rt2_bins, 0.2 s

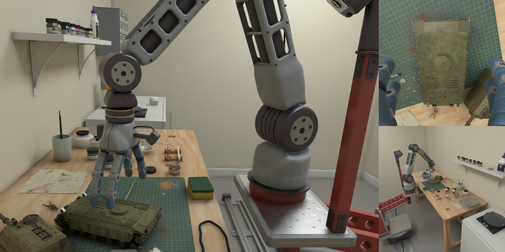R 733 152 121, 0 0 -100, 35 94 0, 126, tips 18 -74 147, 18 74 147, -18 74 147, -18 -74 147. Base. Camera 637 763 420, -8 -96 -25, -100 7 5

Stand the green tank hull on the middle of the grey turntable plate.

0 143 122 110 130 128 126 0 128 128 128 128 128 128 128 128 128 128 128 128 128 128 128
